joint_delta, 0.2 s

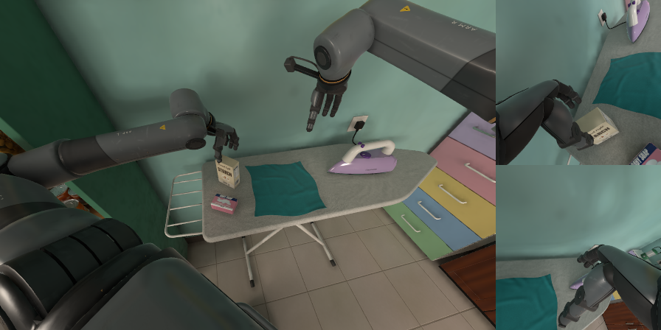R joints 105 25 -67 61 -110 85 -122, 616 123 1168, 0 0 -100, 100 0 0, 96, tips 17 -13 122, 29 106 124, 6 107 125, -18 107 121. L joints -29 85 32 140 66 -68 47, 456 354 1044, -1 0 -100, -100 -6 1, 66, tips 17 -6 124, 27 -88 125, 6 -88 125, -16 -89 121. Torso joints 650. Camera 119 45 1409, 61 40 -69, 55 -84 0

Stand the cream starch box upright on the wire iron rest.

R500500500500500500500500 L498503483500484513508501t500500500i500500500m500500500r500501500
